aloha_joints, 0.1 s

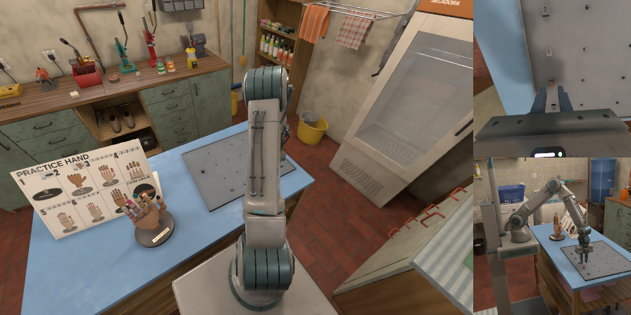R joints 30 45 -17 106 22 33 -151, 421 -347 64, 0 0 -100, 100 -1 0, 22. Torso joints 605. Base. Camera -8 109 776, 58 -35 -74, -51 -86 0
[0.531, 0.777, -0.304, 1.845, 0.387, 0.576, -2.638, 0.20, 0.605, 0.000, 0.000, 0.000]

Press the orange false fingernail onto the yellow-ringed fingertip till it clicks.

[0.557, 0.816, -0.279, 1.832, 0.401, 0.550, -2.646, 0.20, 0.605, 0.000, 0.000, 0.000]
